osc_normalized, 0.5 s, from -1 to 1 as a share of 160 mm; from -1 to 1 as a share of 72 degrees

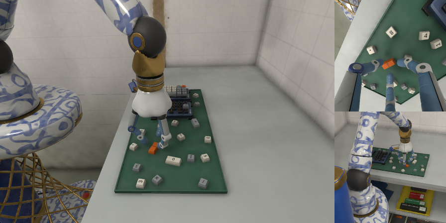R 500 -108 39, -1 0 -100, 99 14 -1, 36, tips 0 -26 147, 23 14 146, -23 13 146. Base. Camera 554 -497 372, -4 84 -54, 100 3 -3

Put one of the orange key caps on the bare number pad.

[-0.001, 0.000, -0.058, 0.000, 0.000, 0.000, 0.53, 0.000, 0.020, -0.002, -0.010, -0.007, 0.000, 0.017, -0.006, 0.000, 0.000, 0.000, 0.000]
